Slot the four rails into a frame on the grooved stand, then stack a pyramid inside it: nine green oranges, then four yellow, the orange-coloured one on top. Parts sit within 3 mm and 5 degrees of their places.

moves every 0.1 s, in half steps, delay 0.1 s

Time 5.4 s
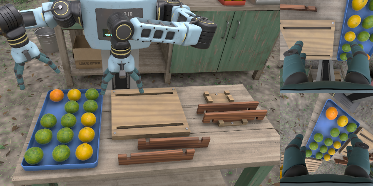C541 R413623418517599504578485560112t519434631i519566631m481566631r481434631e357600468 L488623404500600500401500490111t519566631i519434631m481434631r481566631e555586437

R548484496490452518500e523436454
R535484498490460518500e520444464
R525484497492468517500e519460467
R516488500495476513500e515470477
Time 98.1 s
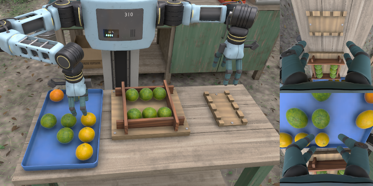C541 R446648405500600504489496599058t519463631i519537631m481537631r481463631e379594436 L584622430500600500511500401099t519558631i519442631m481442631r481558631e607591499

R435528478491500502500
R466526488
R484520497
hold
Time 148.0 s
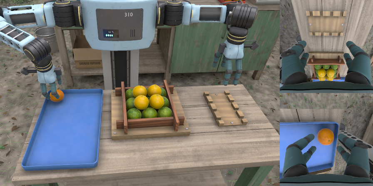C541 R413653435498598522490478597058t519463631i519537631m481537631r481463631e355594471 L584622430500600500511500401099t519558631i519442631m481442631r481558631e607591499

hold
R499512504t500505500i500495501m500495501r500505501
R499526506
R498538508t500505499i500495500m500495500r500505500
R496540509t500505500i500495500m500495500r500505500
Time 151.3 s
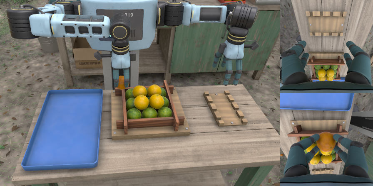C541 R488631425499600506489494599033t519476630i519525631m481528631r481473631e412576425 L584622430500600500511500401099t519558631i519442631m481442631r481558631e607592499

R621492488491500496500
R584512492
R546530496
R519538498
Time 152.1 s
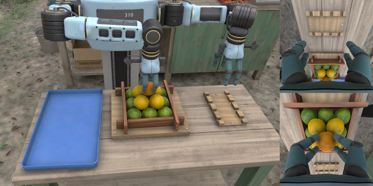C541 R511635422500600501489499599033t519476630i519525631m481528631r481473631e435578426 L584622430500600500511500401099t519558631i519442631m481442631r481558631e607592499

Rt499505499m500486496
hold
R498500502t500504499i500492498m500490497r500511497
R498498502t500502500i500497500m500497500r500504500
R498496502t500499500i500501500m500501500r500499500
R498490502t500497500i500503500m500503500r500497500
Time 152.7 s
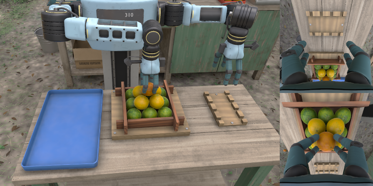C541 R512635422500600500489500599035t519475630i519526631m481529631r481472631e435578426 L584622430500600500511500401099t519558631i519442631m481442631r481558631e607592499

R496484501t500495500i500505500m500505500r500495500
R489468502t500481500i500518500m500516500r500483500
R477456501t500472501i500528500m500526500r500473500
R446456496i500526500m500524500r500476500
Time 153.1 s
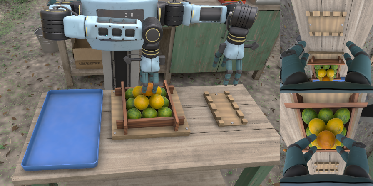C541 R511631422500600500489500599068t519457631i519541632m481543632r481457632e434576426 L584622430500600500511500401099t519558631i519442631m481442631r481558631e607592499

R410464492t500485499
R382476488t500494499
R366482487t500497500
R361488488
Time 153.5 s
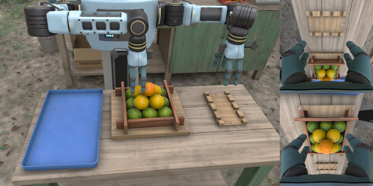C541 R497627421501600500489500599098t519443631i519557631m481558631r481442631e423574425 L584622430500600500511500401099t519558631i519442631m481442631r481558631e607592499

R359488487e374498521
R359490487
R359490487
R359490487
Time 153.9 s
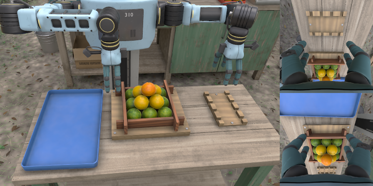C541 R473625418501600500489500599099t519442631i519557631m481558631r481442631e396575430 L584622430500600500511500401099t519558631i519442631m481442631r481558631e607591499

R359490487
R363490488
R369492490
R392494490
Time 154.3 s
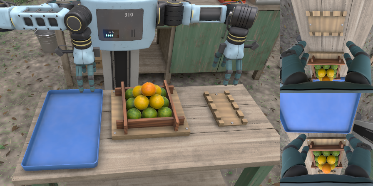C541 R451623416501600500489500599099t519442631i519557631m481558631r481442631e378578440 L584622430500600500511500401099t519558631i519442631m481442631r481558631e607591499

R415494494
R447496497
hold
hold
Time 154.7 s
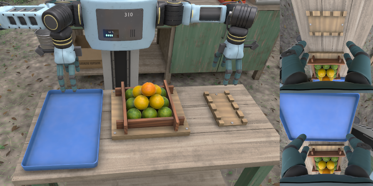C541 R440622415501600500489500599099t519442631i519557631m481558631r481442631e371581446 L584622430500600500511500401099t519558631i519442631m481442631r481558631e607591499

hold
hold
hold
hold
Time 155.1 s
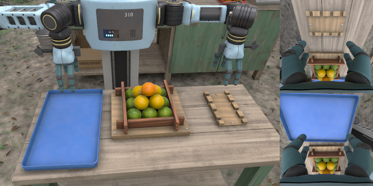C541 R440622415500600500489500599099t519442631i519557631m481558631r481442631e371581446 L584622430500600500511500401099t519558631i519442631m481442631r481558631e607591499

hold
hold
hold
hold
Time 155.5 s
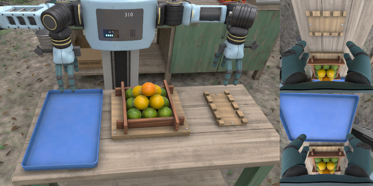C541 R440622415500600500489500599099t519442631i519557631m481558631r481442631e371581446 L584622430500600500511500401099t519558631i519442631m481442631r481558631e607591499

done
